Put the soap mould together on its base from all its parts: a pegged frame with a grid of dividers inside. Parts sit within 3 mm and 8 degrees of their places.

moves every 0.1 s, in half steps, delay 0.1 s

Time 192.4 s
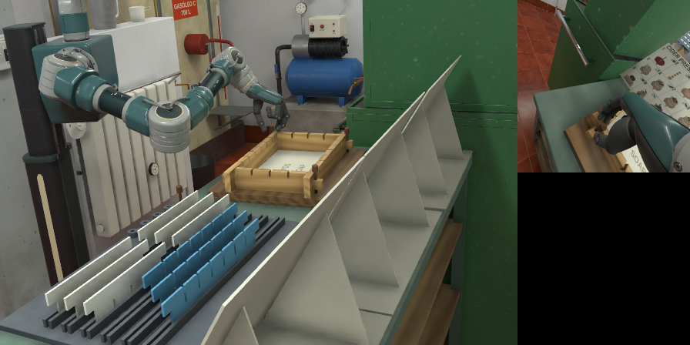C520 R504617671501600502599498516023t515528624i523565625m506566625r491540563l478540555e445591593

R494472495l501500503
R489448485500504500500
R471446455500510500500r500500501l500500501
R453458425500514500500l500500501e465480436
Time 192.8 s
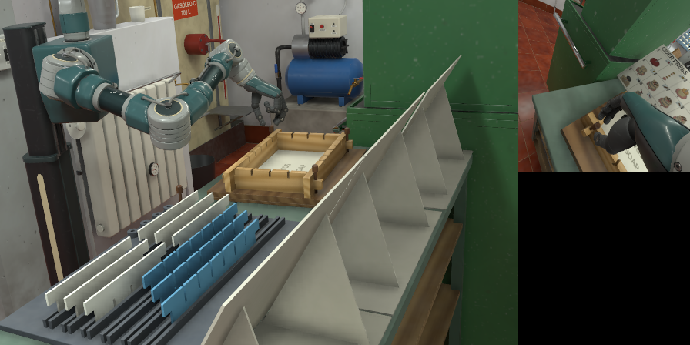C520 R503610669501600502599498514023t515528624i523566625m506566625r490540565l479539559e445588592

R444476402500516500500e447486418
R443488399500518500500e436492417
R441498399500518500500e427496421
R441500399499518503500e419492423
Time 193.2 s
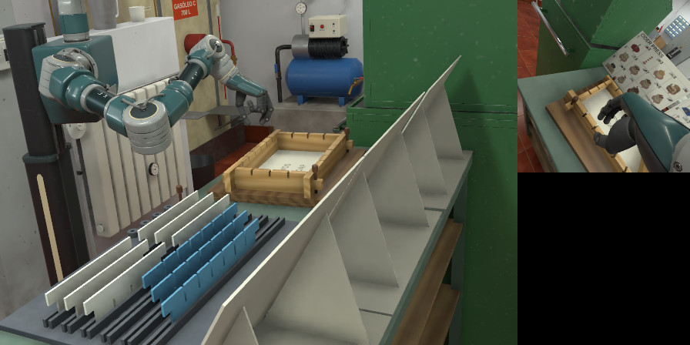C520 R492606649502600502600498502023t515528624i523566625m506566625r490540566l479539560e435586578

R440500397499518503500e408488422
R443500399500518500500
R441500399500518500500
R441498399498518501500
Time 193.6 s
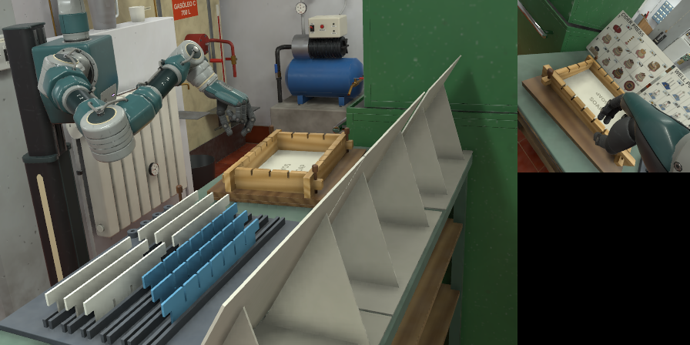C520 R481606628502600502599498490023t515528624i523566625m506566625r490540566l479539560e417583562

R441498399499520503500
R443500399500518500500
R443500399500518500500
R440498397498518501500
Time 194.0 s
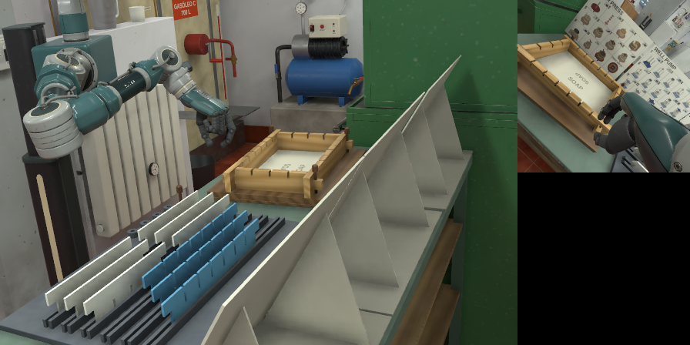C520 R469607606502600502597498477023t515528624i523566625m506566625r490540566l479539560e393576551

R441498399498518501500
R441502399500518500500
R443508399500518500500e376418520
R444516404500518500500e393432528
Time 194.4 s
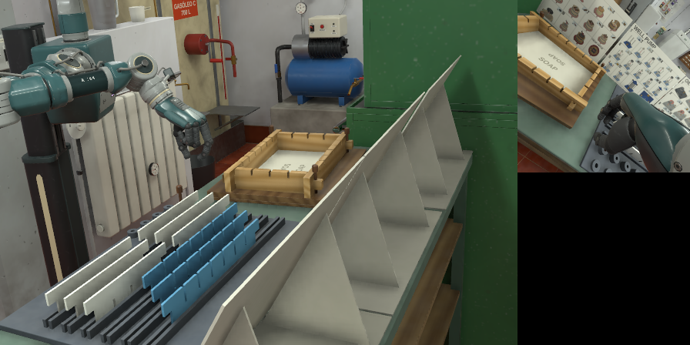C520 R457607585502600501593499464023t515528624i523566625m506566625r490540566l479539560e366560549

R457528425500514500500
R470534453500508500500
R486526477
R496510493498502501500
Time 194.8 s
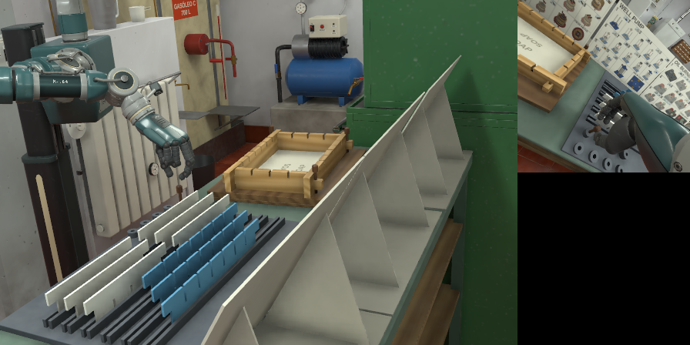C520 R450613571502600502590499456023t515528624i523566625m506566625r490540566l479539560e350550553

hold
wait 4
R501498502
hold
hold
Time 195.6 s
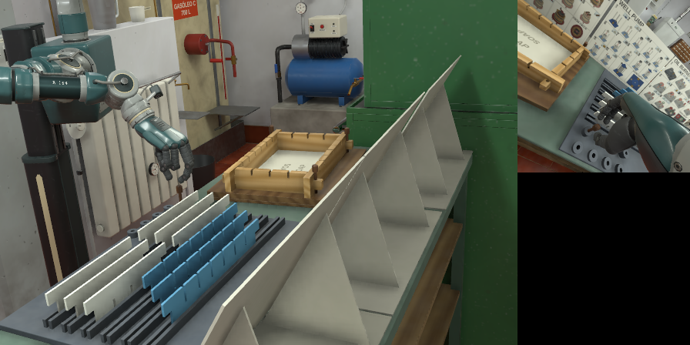C520 R450613571501600501590499456023t515528624i523566625m506566625r490540566l479539560e349549553

hold
R503512501
R504526501503498501500
R503532501
R501530502
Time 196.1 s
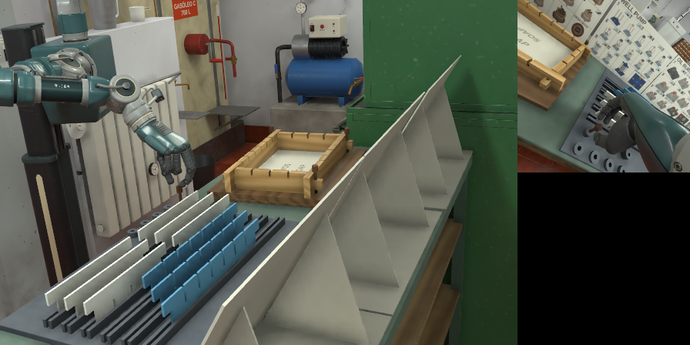C520 R450617570501600502590500457023t515528624i523566625m506566625r490540566l479539560e350550553

R499518503
hold
hold
Rt500503500i500497500m500498500
Rt500505500i500495500m500495500
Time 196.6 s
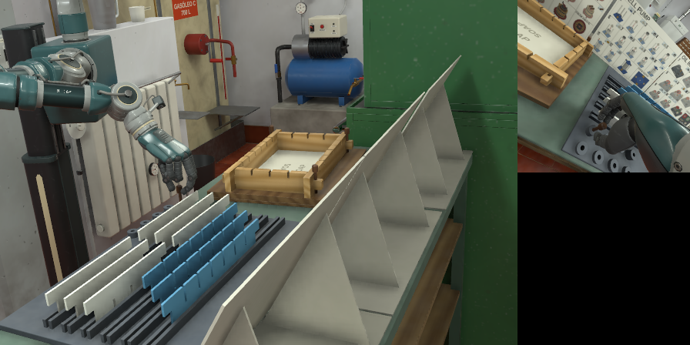C520 R450620571501600502590500457023t515528624i523566625m506566625r490540566l479539560e351550552

hold
Rt500504500i500495500m500495500
Rt500504500i500495500m500495500
Rt500504500i500495500m500495500
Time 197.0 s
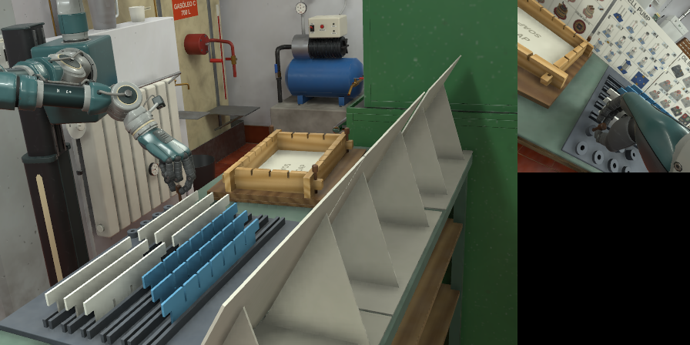C520 R450620571501600502590500457013t515533624i523560625m506561625r490540566l479539560e351550552

Rt499502500i500495500m500498500
Rt499499500i500495500m500500499
Ri500494500
Rt501507498i500498499m500496499r500500499l500500499
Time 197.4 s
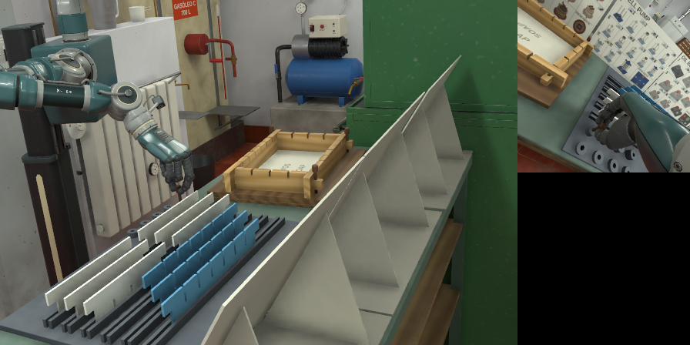C520 R450620571501600502590500457008t515534625i524555626m506558626r490540566l479539560e351550552

Rt502513496i499498498m500494498r500500497l500500497
Rt501513496i499498497l501500497
Rt500510497i499496498m499493497r500500497
Rr500500497l501501497
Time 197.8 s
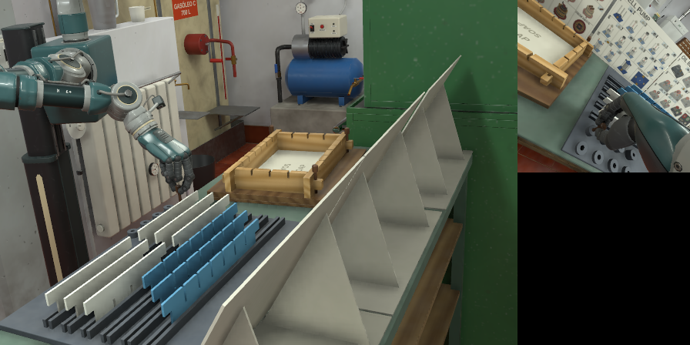C520 R450620571501600502590500457005t516536624i524554625m507558625r491540564l479539558e351550552

hold
Rr500500497
Ri499497499r499500497l500500498
R499496503
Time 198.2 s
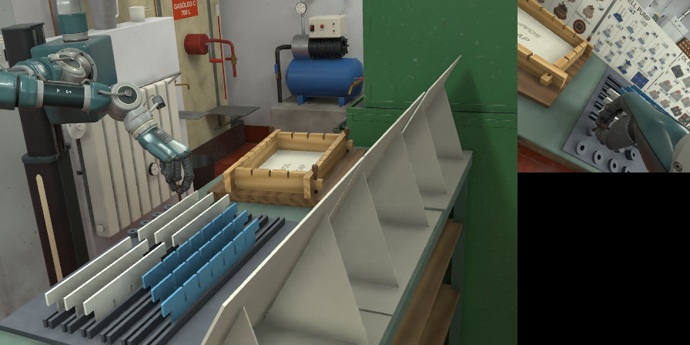C520 R450620571501600502590500457004t515536624i524552625m506558625r491540561l479540555e351550552

R499476504r500501497l500500498
R499450504
R497422503
R500406506t499509497i499498499r499501499l500501499
